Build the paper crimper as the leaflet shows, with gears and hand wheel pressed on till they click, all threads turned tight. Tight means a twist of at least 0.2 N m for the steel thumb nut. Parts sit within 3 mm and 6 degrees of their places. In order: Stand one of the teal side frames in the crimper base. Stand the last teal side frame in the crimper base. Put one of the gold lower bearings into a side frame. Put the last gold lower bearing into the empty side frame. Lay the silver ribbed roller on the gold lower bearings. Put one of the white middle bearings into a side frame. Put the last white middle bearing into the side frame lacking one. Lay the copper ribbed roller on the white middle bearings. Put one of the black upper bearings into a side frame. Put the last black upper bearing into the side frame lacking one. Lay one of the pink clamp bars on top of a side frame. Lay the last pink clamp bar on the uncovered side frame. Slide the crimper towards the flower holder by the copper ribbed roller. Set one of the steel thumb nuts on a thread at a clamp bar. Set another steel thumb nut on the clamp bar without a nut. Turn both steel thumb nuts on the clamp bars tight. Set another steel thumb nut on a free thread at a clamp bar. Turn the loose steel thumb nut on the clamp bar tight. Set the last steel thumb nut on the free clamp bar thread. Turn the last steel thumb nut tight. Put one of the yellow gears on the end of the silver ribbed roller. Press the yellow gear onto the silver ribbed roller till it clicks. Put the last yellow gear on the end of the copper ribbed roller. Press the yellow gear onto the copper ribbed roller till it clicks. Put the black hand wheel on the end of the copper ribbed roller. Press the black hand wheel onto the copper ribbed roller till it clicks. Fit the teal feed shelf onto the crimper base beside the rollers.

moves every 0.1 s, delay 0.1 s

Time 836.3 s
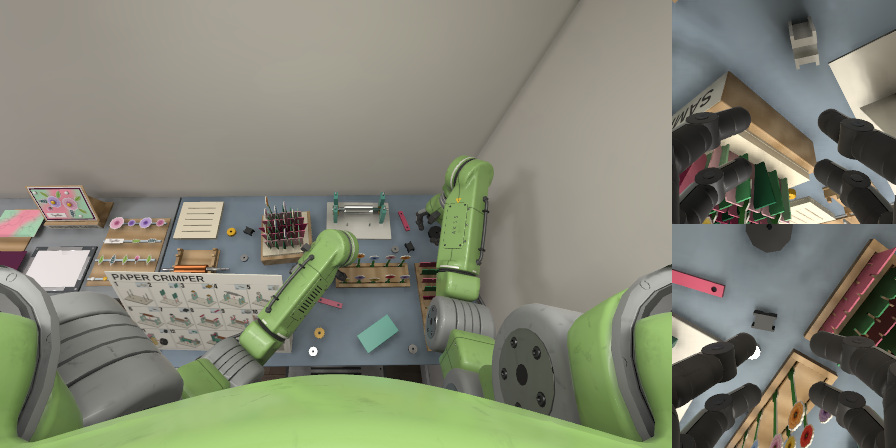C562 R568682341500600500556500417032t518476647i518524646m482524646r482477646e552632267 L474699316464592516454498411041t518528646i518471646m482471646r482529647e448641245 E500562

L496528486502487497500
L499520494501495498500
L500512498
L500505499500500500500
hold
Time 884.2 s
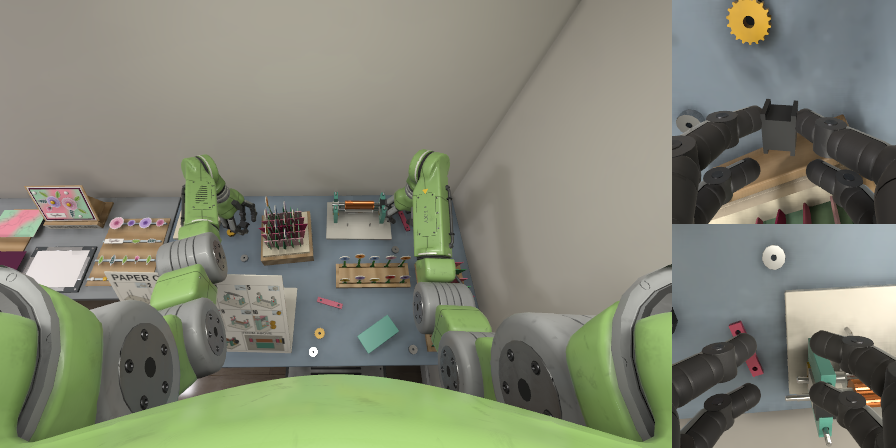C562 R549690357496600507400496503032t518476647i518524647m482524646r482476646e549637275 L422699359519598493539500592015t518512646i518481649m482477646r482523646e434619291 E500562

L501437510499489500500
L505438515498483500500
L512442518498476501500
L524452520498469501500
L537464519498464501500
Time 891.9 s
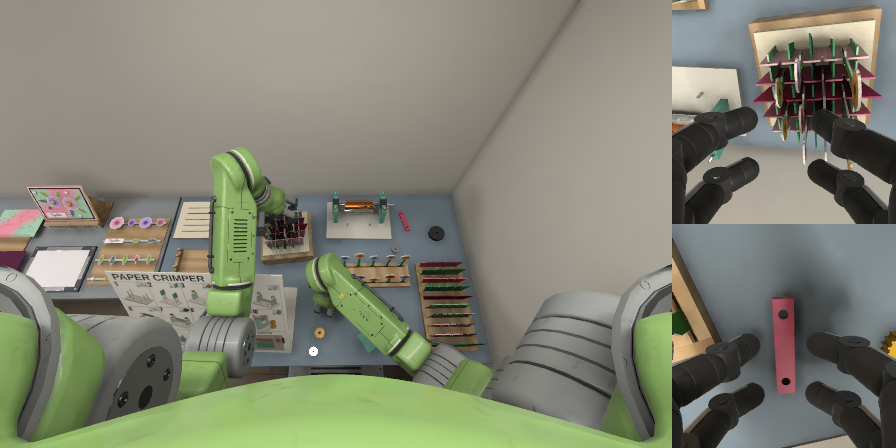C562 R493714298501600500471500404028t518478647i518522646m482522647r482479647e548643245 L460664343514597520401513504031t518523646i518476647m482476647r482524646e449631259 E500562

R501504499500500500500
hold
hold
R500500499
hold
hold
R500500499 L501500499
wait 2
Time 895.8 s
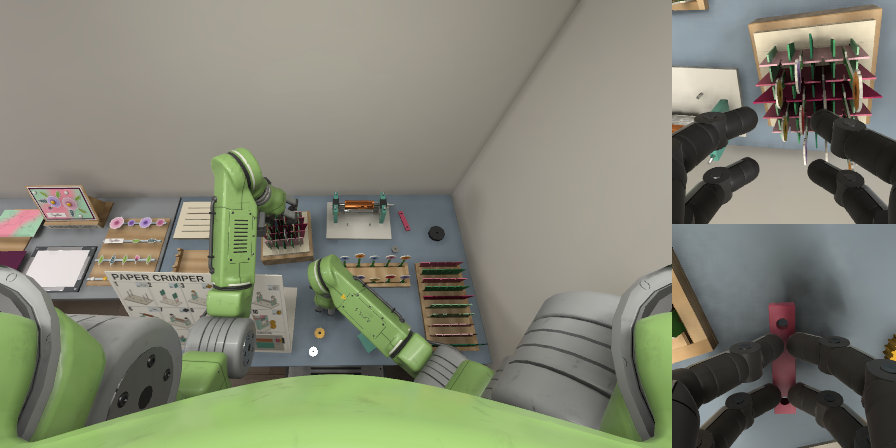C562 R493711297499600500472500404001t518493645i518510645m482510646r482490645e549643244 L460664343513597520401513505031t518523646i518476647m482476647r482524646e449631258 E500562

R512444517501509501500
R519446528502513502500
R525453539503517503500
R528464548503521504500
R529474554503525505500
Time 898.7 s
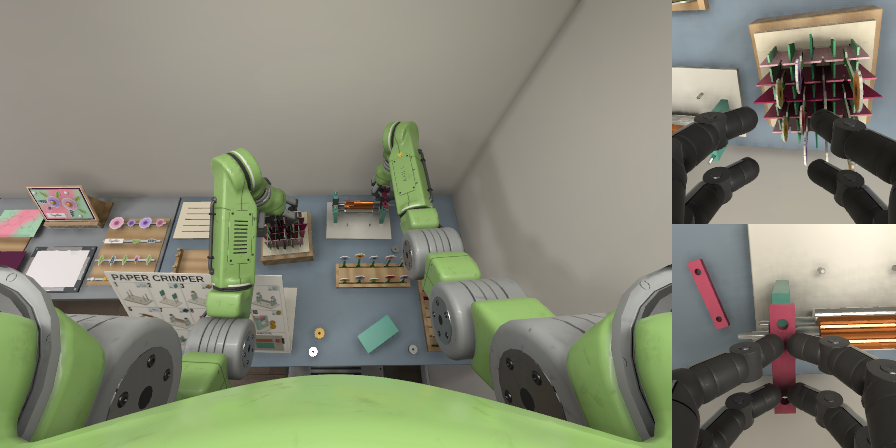C562 R538690377501600502400501501001t518493645i518510645m482510646r482490645e544625299 L460664342513597520401513505031t518523646i518476647m482476647r482524646e449631258 E500562

hold
hold
R501502499
R501505498
R500506498
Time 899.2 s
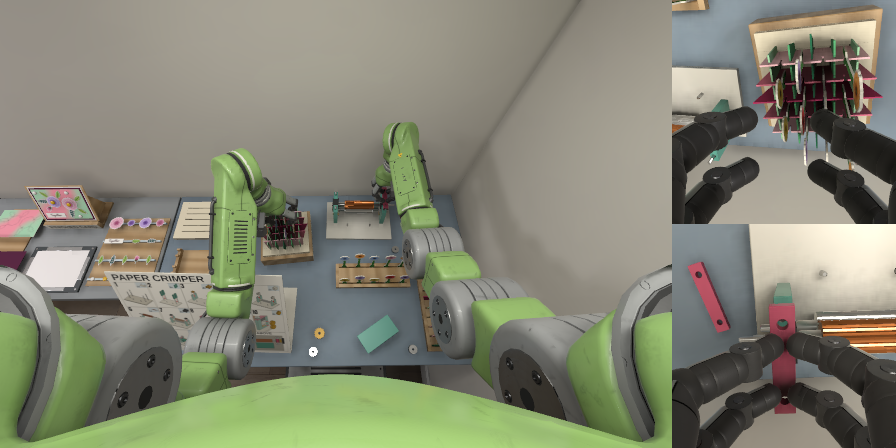C562 R539691377501600501400501501001t518493645i518510645m482510646r482490645e544625299 L460664342513597520401513505031t518523646i518476647m482476647r482524646e449631258 E500562

R500506499
R500504499
R500503499
R500502499
R500502499
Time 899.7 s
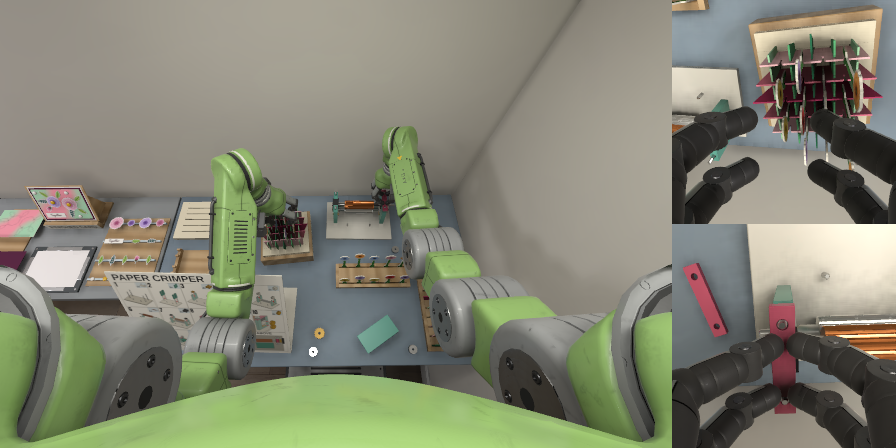C562 R539694377501600501400501501001t518493645i518510645m482510646r482490645e544625299 L460664342513597520401513505031t518523646i518476647m482476647r482524646e449631258 E500562

R500504499
R500504499
R500502499
R500500499
hold
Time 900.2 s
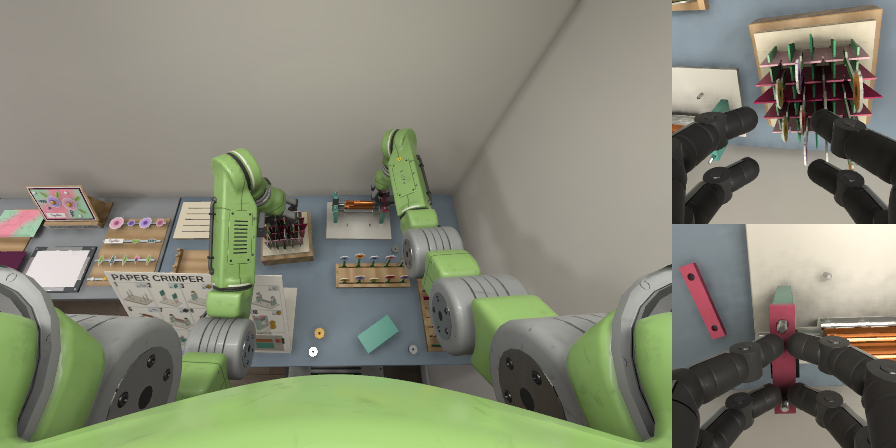C562 R539696377501600501400501501001t518493645i518510645m482510646r482490645e544625299 L460664342513597520401513505031t518523646i518476647m482476647r482524646e449631258 E500562

hold
Rt501508496i500488494m500486493r500514493
Rt501499499i500497498m500496497r500504497
Rt500489501i500508501m500508500r500492500
Rt500486502i500512502m500512502r500488502
Rt500487502i500513502m500514502r500488502
Rm500508501
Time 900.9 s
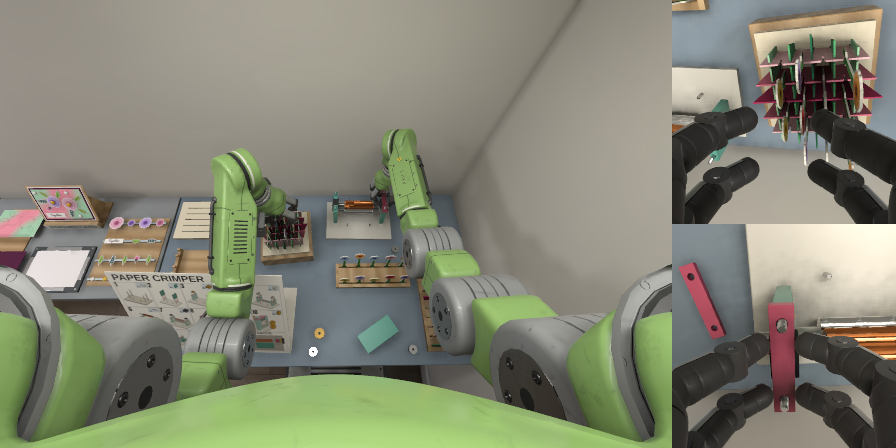C562 R539696377501600501400501501019t518482646i518517646m482517646r482482646e544625299 L460664342513597520401513505031t518523646i518476647m482476647r482524646e449631258 E500562

Rt500498500i500503500m500503500r500498500
hold
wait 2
R500495498
R500486498
R504481497500499501500
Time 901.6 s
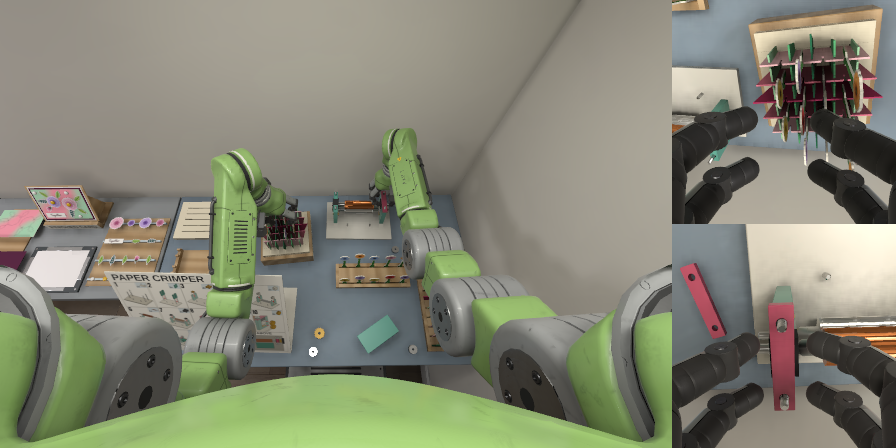C562 R538694376501600501400501501028t518478647i518522646m482522646r482478646e544625299 L460664342513597520401513505031t518523646i518476647m482476647r482524646e449631258 E500562

R510483495499498500500
R520490489498495500500
R532495483497490500500
R538505482498486501500
R535516488500485500500
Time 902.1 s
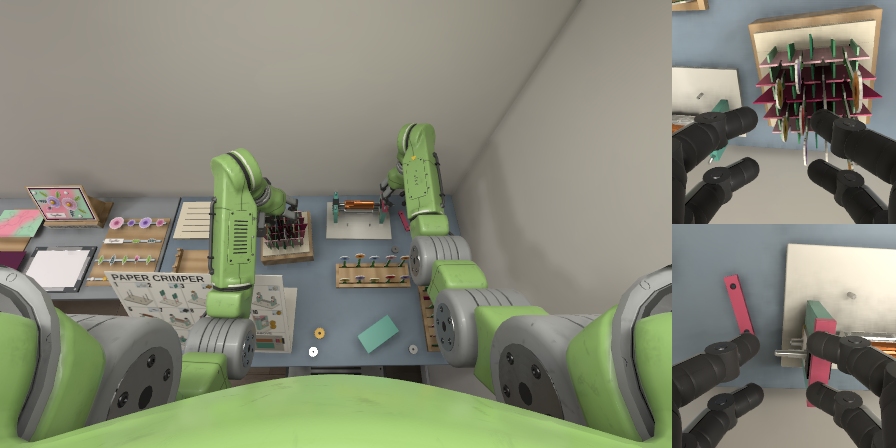C562 R549689372500600499400500491028t518478647i518522646m482522646r482478646e547627296 L461664342514597520401513505031t518523646i518476647m482476647r482524646e449631258 E500562

R527530493501487500500
R518542496501492500500
R510545498
R504540499501499499500
R500530499
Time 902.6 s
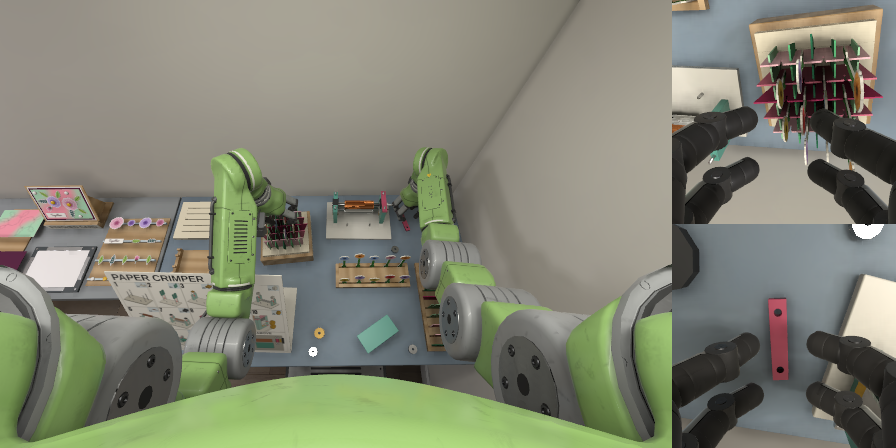C562 R560708369499600499403499475028t518478647i518522646m482522646r482478646e552629294 L460664343513597520401513505031t518523646i518476647m482476647r482524646e449631258 E500562

R499521498
R499511499
R499504499
hold
hold
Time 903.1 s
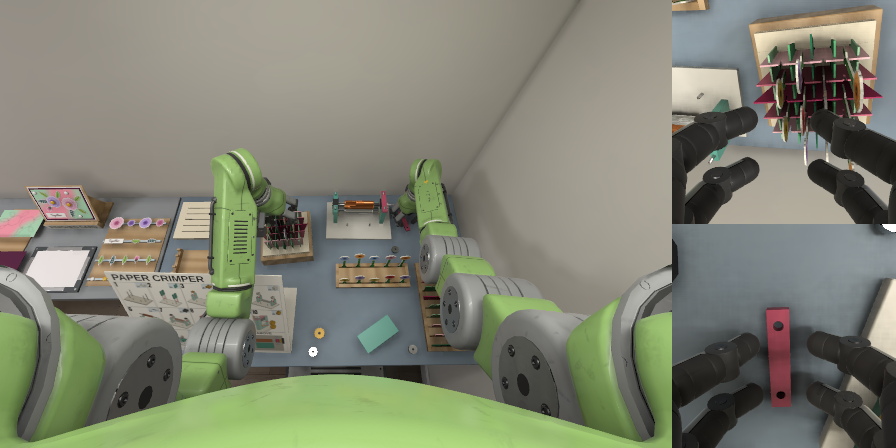C562 R560716369500600500403500475028t518478647i518522646m482522646r482478646e552628296 L460664342513597520401513505031t518523646i518476647m482476647r482524646e449631258 E500562

hold
R501503502
R502507505
R502510504
R500509501
R500506499
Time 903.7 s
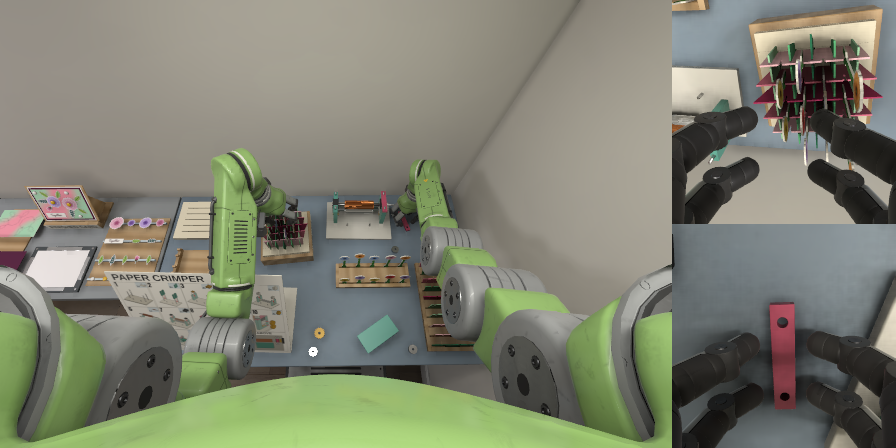C562 R560720371500600500403500475028t518478647i518522646m482522646r482478646e553625301 L460664342513597520401513505031t518523646i518476647m482476647r482524646e449631258 E500562

hold
hold
hold
hold
Rt500503500i500498500m500498500r500503500
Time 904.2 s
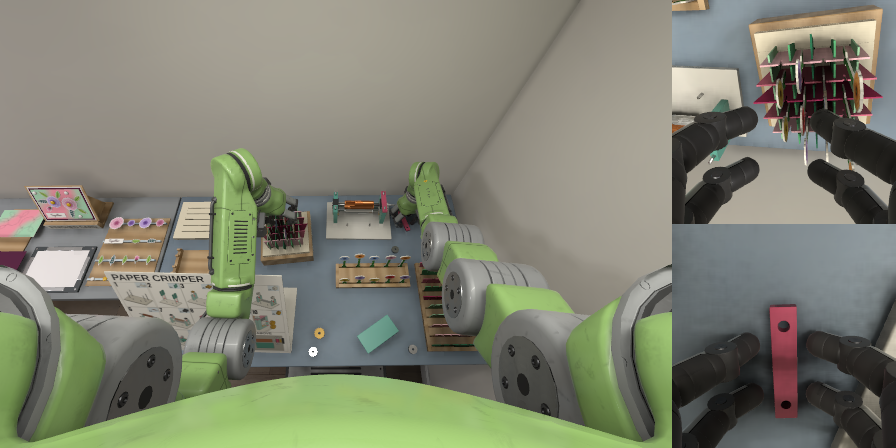C562 R560721371500600500403500475028t518478647i518522646m482522646r482478646e553625301 L460664342513597520401513505031t518523646i518476647m482476647r482524646e449631258 E500562

Rt500505500i500496500m500495500r500505500
Rt500505500
Rt500505500i500496500m500495500r500505500
Rt500505500i500496500m500495500r500505500
Rt500505500i500496500m500495500r500505500
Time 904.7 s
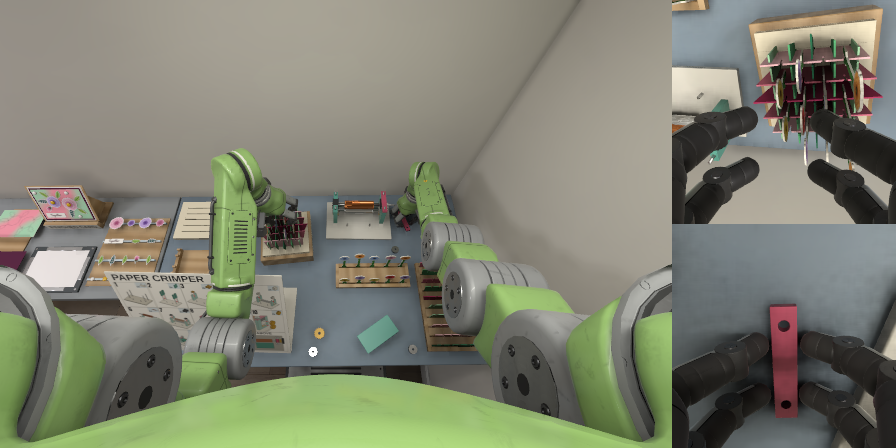C562 R560721371500600500403500475016t518485647i518517646m482516647r482484647e553625301 L460664342513597520401513505031t518523646i518476647m482476647r482524646e449631258 E500562

Rt500505500i500496500m500495500r500505500
Rt500501500i500500501m500499500r500501500
Rt500505498i500492498m500492497r500508497
Rt500510495i500484493m500484493r500515493
Rt500514493i500480490m500479490r500520490
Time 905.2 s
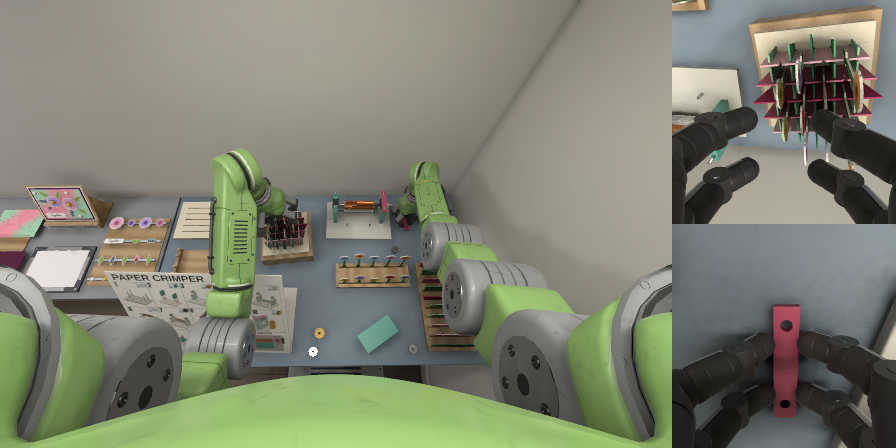C562 R560721371500600500403500475011t518488647i518515647m482514646r482487646e553625301 L460664342513597520401513505031t518523646i518476647m482476647r482524646e449631258 E500562

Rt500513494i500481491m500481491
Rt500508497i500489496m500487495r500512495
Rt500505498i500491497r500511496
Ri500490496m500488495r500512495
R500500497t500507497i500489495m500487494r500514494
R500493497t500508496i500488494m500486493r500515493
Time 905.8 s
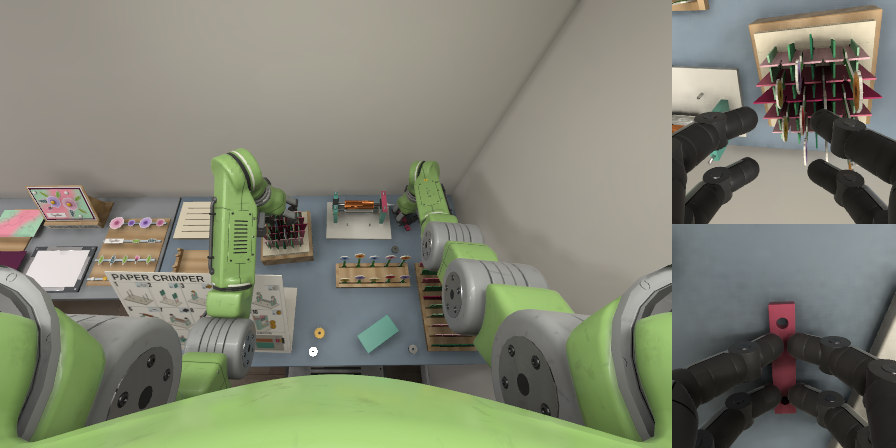C562 R560720371500600500403500475001t518493645i518510644m482510645r482490645e553625301 L460664343513597520401513505031t518523646i518476647m482476647r482524646e449631258 E500562

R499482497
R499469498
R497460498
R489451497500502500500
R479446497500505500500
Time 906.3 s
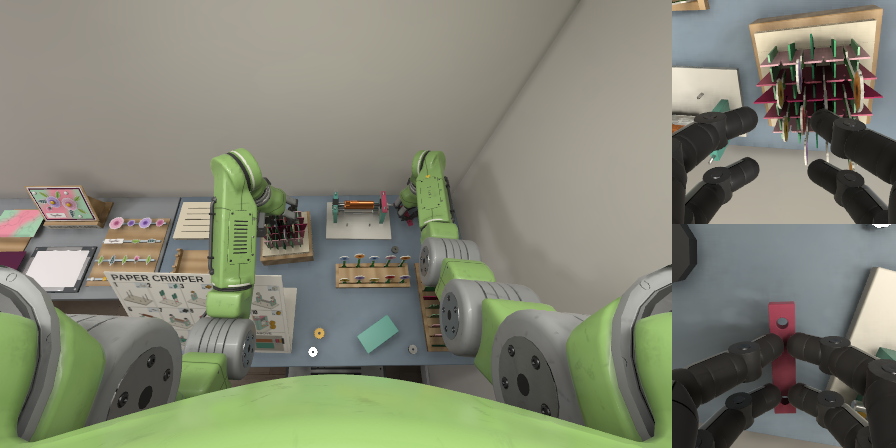C562 R558704370500600501403500476001t518493645i518510644m482510645r482490645e551629294 L460664342513597520401513505031t518523646i518476647m482476647r482524646e449631258 E500562

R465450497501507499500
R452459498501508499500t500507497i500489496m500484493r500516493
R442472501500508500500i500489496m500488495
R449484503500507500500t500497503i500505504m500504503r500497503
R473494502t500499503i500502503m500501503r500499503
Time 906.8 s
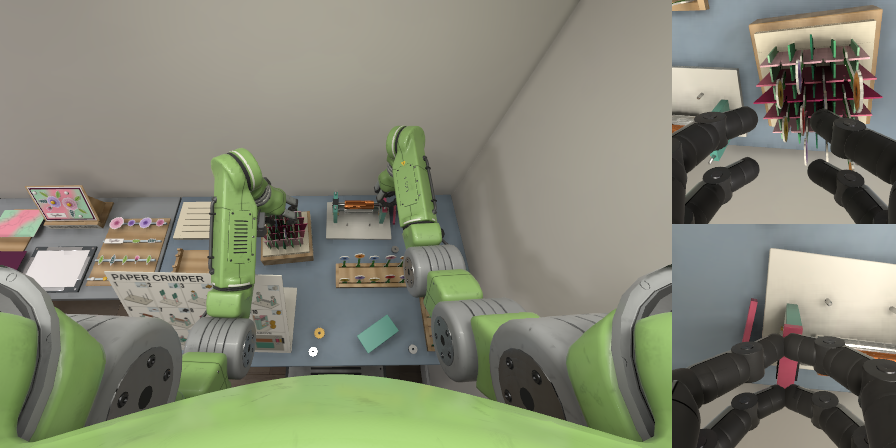C562 R537686370501600502401502487000t518495644i518506643m482506644r482495644e544629292 L460664343513597520401513505031t518523646i518476647m482476647r482524646e449631258 E500562

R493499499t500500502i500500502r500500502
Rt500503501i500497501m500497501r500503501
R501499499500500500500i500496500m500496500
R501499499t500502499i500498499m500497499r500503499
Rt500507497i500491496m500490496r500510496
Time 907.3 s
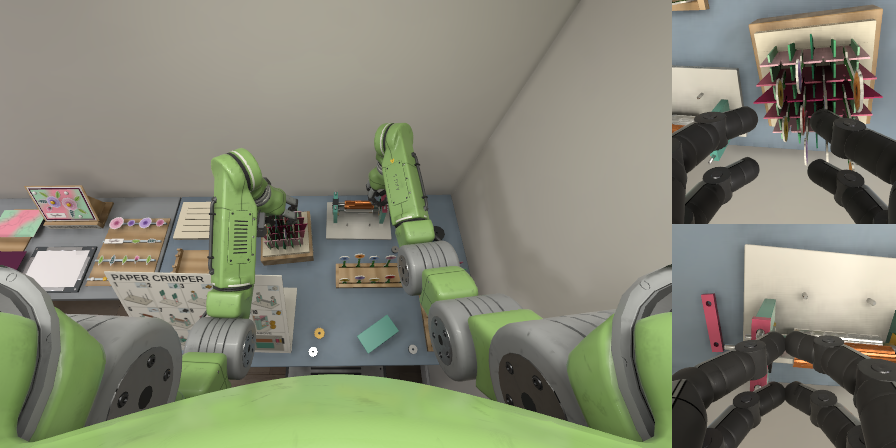C562 R533685371502600502401502490000t518494647i518508647m482507647r482493647e541628293 L460664342513597520401513505031t518523646i518476647m482476647r482524646e449631258 E500562

R505500499500495500500t500505497i500493496m500493496r500507496
R513501500499488499500t500498499i500500499m500500498r500500498
R525504502497477498500t500492500i500505500m500506500r500493500
R535508504495466497500t500492500i500507500m500508500r500492500
R538513506495458497500i500506501m500506501
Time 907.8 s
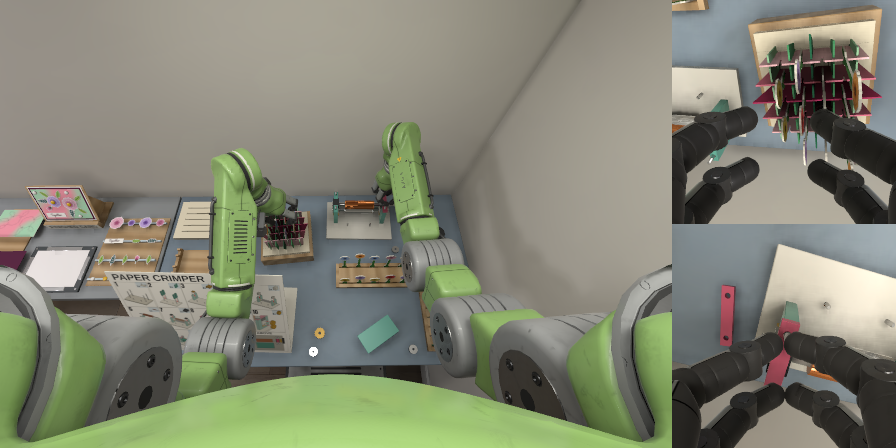C562 R543687372504600499409503459006t518489646i518511646m482510646r482489646e545626295 L461664343513597520401513505031t518523646i518476647m482476647r482524646e449631258 E500562

R536516507495453496500t500497500
R530518508496452494500
R524520508497452492500
R518524506497454491500
R514527505496458490500
